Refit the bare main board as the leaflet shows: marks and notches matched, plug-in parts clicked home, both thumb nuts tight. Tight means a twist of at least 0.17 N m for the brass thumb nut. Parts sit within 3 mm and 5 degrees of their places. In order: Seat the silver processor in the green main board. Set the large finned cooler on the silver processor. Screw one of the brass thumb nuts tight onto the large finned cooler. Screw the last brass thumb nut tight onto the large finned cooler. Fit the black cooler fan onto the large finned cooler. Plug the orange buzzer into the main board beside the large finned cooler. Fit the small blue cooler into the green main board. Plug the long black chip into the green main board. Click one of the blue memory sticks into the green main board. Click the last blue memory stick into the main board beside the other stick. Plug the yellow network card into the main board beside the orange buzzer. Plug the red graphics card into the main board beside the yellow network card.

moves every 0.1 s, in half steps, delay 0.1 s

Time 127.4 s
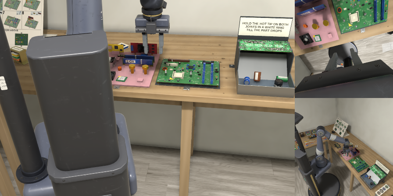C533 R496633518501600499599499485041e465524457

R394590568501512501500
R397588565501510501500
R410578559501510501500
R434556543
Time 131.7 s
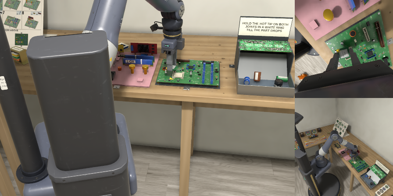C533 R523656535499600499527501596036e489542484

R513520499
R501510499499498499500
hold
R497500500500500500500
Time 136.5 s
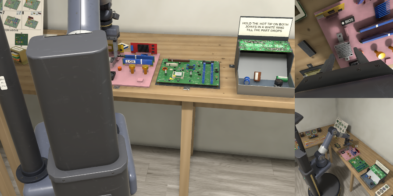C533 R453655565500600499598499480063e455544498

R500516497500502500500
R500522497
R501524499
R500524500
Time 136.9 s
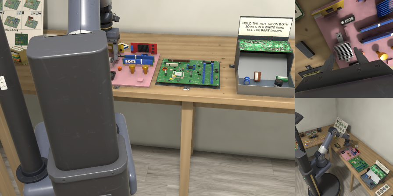C533 R453659564500600499598499479063e455546500

R501522499
R500516500
R501508499
R500502497
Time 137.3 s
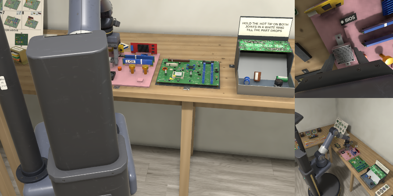C533 R453663565500600499598499479063e455548502

hold
hold
R500498500500500500482
hold
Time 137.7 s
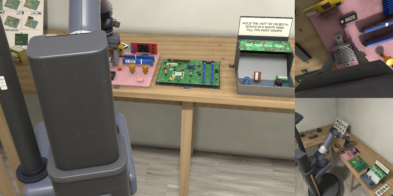C533 R453663565500600499598499479058e455548502

hold
hold
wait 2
R500488497
R504474496501498501500
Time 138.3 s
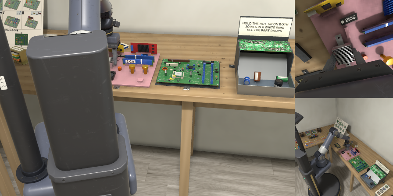C533 R453663565501600499598499479053e455548502

R517454492501490501500
R538440485500478500500
R568452471500458500500
R596474460500440500500
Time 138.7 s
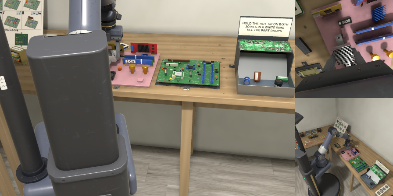C533 R461652561500600500600500497053e459541495

R610490455500430500500
R616496455499426499500
R617498454499426499500
R617498451500426500500
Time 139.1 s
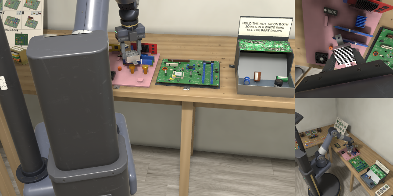C533 R486651552500600499587501549053e470539489

R613498452501428499500
R616500452501426499500
R617500454499424499500
R611500456499428499500
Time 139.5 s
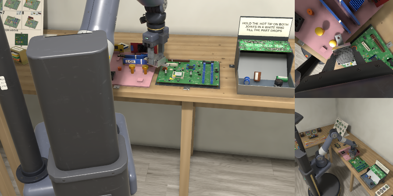C533 R511652542499600499549501587053e481539485

R590506462501442499500
R567514472501456499500
R536516486499474499500
R512514495
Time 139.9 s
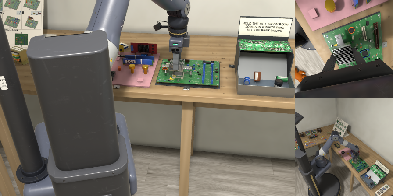C533 R526654536499600499517501599053e489541484

hold
R499500499
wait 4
R497498500
hold
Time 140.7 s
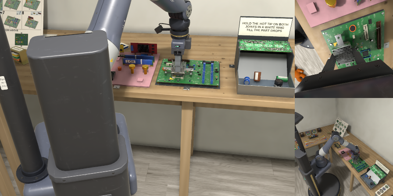C533 R526655536500600499517501599053e489541484

hold
hold
R500502500
R500506500
R499508499
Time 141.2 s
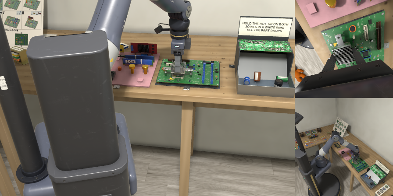C533 R526656536500600499517501599053e489542484

R499510499
R499512499
R499512499
R499510499
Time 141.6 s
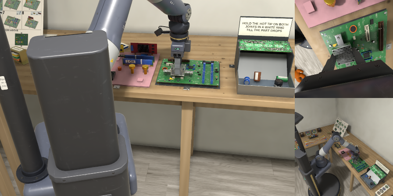C533 R526659536500600499517501599053e490543485

R500506500501500499500
R501502499
R500502497
hold
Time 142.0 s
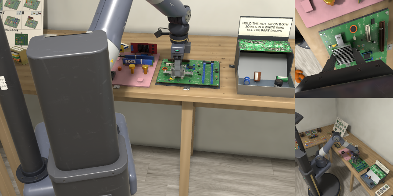C533 R526660536500600500517500599053e490543486

R499502499
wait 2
R499502499500500500510
R499500499500500500508
hold
R499496499
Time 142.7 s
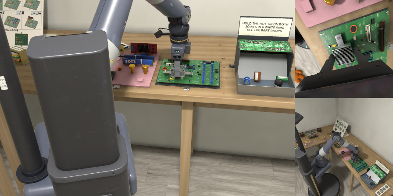C533 R526660536500600500517500599061e490543486

R499488499
R499476499
R500464500
R496460501500498500500
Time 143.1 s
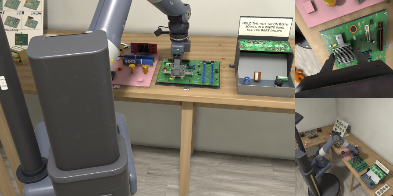C533 R526656536500600500517500599061e489541484

R477470504500488500500
R450488510500476500500
R417498518499462501500
R395500524499454501472
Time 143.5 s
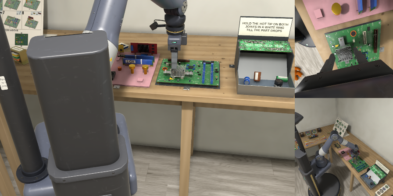C533 R518651537500600499504501600061e483538483

R390502527500450500500
R401506524501454501500
R433510515501468501500
R463508506501484501500
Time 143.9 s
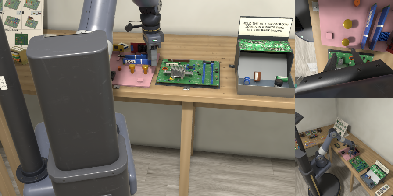C533 R496653543500600499470501595038e474537485

R483504502500494500500
R496500501500498500500
R501500499
hold
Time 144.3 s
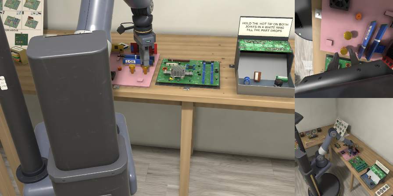C533 R493653544500600499465501594033e473537486

hold
hold
R500508500
R500516500
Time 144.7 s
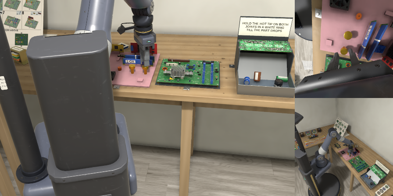C533 R493654544500600499465501594033e473537486

R500522500
R501522499
R501516499
R500508500
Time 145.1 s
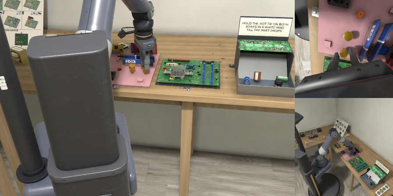C533 R493659544500600499465501594033e474539489

hold
hold
R500498497500500500479
hold
hold
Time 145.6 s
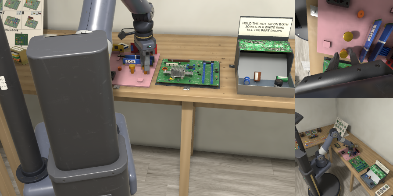C533 R493659544500600499465501594026e474539489

hold
hold
hold
R500488500
R501472499
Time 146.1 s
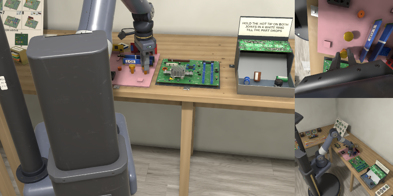C533 R493659544500600499465501594023e474539488

R512456495500492500500
R529450490500482500500
R562464482500462500500
R588484472500446500500
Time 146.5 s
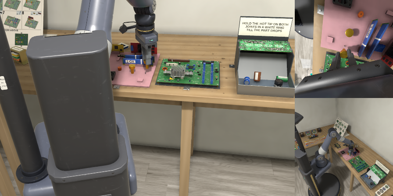C533 R498650543500600500456500590023e475536483

R584500473500450500500
R558504480500464500500
R530506489500480500500
R510504496
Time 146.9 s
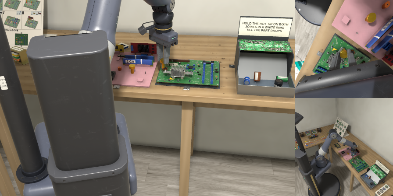C533 R513650538499600499429500571023e481537482

R500502500
hold
hold
hold
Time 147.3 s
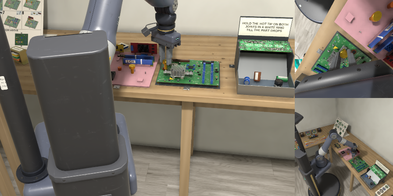C533 R513650538499600499429500570023e482537482

R499502499
R499506499
R500508500
R500508500
R501508499
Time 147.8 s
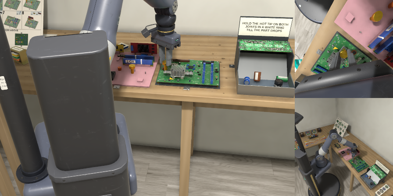C533 R513652538499600499429500570023e482538483

R500508497499508499500
R499504499499548499500
R499500499500592500500
R499500499500616500500
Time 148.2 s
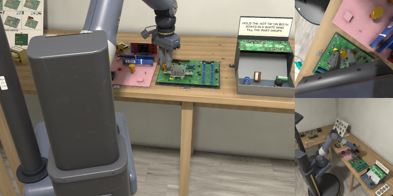C533 R513653538500600499448501585023e482538483

R500500500500620500500
R500500500500620500500
R500500500500620500500
R500500500500616500500
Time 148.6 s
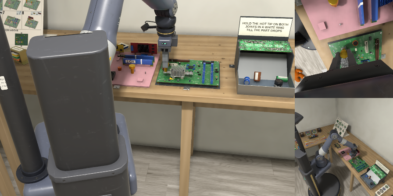C533 R513653538500600499534501594023e482538483

R500500500500618500500
R500500500500620500500
R500500500500618500500
R500500500500620500500
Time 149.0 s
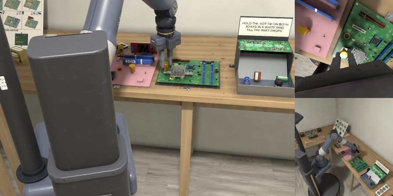C533 R514653538500600500594500533023e482538483

R500500500500620500500
R500500500500618500500
R500500500500618500500
R500500500500618500500
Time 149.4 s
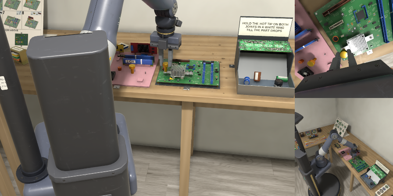C533 R514653538500600499585500447023e482538483

R500500500500618500500
R499500499500618500500
R499500499500618500500
R499500499500618500500
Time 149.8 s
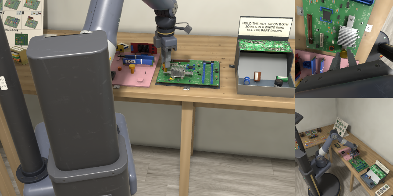C533 R514653538500600499512499401023e482538483

R499500499500618500500
R499500499500618500500
R499500499500618500500
R499500499500620500500
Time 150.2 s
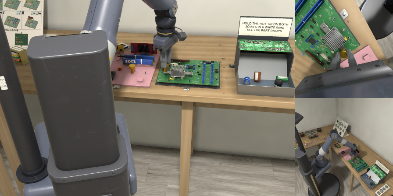C533 R514653538500600499431500428023e482538483

R499500499500618500500
R499500499500618500500
R499500499500610500500
R499500499500570500500
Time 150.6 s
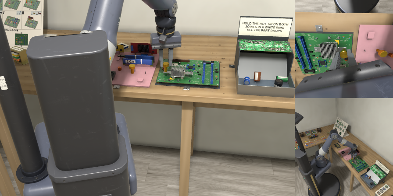C533 R514653538500600499400500508023e482538483

R499500499500524500500
hold
hold
R500500500500450500510
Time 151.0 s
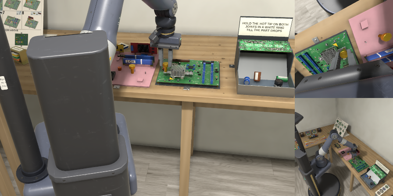C533 R514653538500600499404500528023e482538483

R500500500500402500509
R500500500500382500500
R500500500500382500500
R500500500500380500500
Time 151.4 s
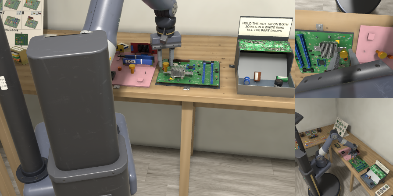C533 R514654538500600499408500460032e482538484

R500498500500382500500
R499498499500382500500
R499498499500380500500
R499500499500380500500
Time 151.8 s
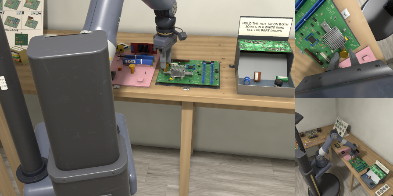C533 R513654538500600499473499404032e482538484

R500500500500382500500
R501500499500382500500
R501498499499380501500
R499498499499382501500
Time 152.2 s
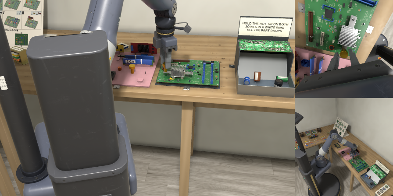C533 R514654538500600499559499419032e482538484

R499500499500382500500
R499500499500382500500
R500498500500380500500
R500498500500382500500
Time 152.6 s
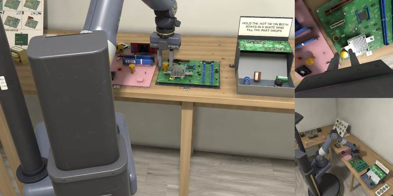C533 R513654538500600499600500494032e482538484

R500500497500382500500
R500500497500382500500
R500498500500380500500
R500498500500382500500
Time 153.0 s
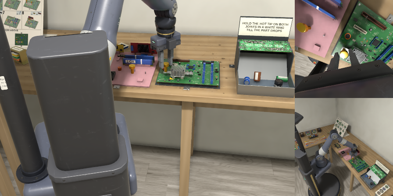C533 R514654538500600499567501574032e482538484

R499500499500382500500
R499500499500380500500
R500500500500380500500
R500498500500382500500
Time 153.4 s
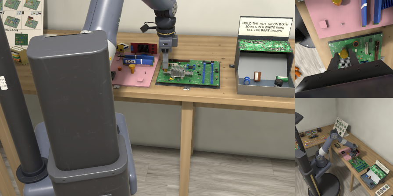C533 R513654538500600499484501599032e482538484

R499498499500390500500
R499498499500432500500
R500500497500474500500
R501500499
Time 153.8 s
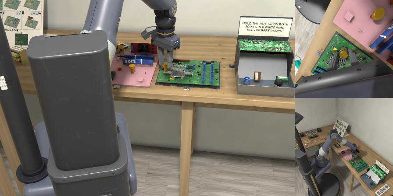C533 R513654538500600499428501570032e482538484

hold
hold
hold
R499498499500550500468
R499498499500600500500
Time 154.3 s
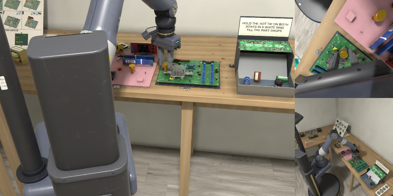C533 R514654538500600499431501572032e482538484

R499500499500618500500
R500500500500618500500
R500500500500620500500
R500500500500620500500
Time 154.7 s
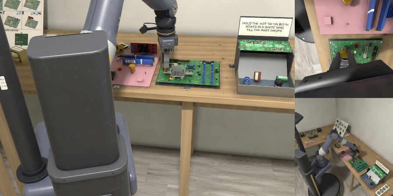C533 R514654538500600499511501599023e483538484

R500500500500618500500
R499500499500618500500
R499500499500618500500
R499500499500620500500
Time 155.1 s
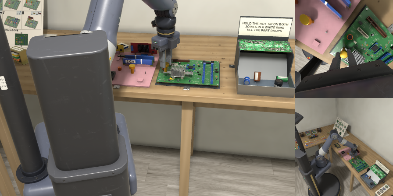C533 R514654538500600499584501554023e483538484

R499500499500620500500
R499500499500618500500
R499500499500620500500
R499500499500618500500
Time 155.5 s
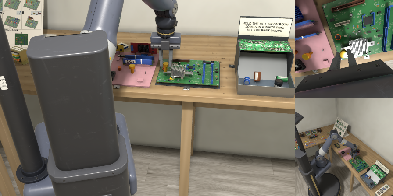C533 R514654538500600500595500469023e483538483

R499500499500620500500
R499500499500618500500
R499500499500620500500
R499500499500620500500
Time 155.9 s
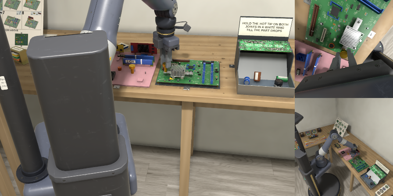C533 R514654538500600500534500406023e482538483

R499500499500618500500
R499500499500620500500
R499500499499616501500
R499500499499618501500
